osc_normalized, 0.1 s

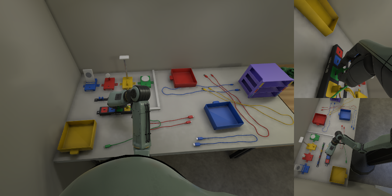R 594 0 58, 36 -5 -93, 39 91 10, 0, tips 17 44 147, 28 71 151, 9 54 75, -14 52 67. Base. Head -17 51. Camera 101 -22 721, 60 -18 -78, -29 -96 0

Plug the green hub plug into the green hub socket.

[0.001, 0.003, 0.005, 0.000, 0.000, 0.000, 1.00, 0.000, 0.000, 0.000, 0.000, 0.000, 0.000, 0.000, 0.000, 0.000, 0.000, 0.000, 0.000, 0.000, 0.000, 0.000, 0.000, 0.000]
